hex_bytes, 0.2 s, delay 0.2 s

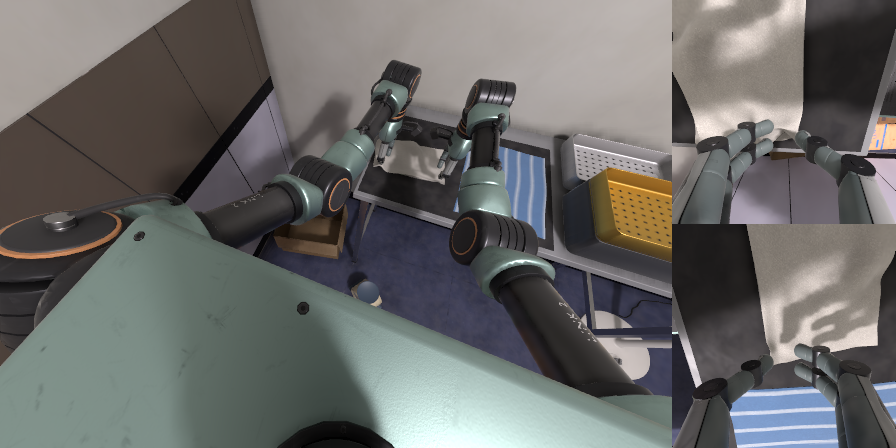R 319 543 459, 1 100 4, 37 -3 93, 22, tips 0 -20 145, 12 19 147, -12 19 147. L 142 543 520, 1 100 1, -37 1 -93, 23, tips 0 21 145, 12 -19 147, -12 -19 147. Base. Camera 1395, -2 89 45, 100 2 0

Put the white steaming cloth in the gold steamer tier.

7FA8017FC800800800D31800800800800800800800800800800800800800800800D27800800800800800800800800800800800800
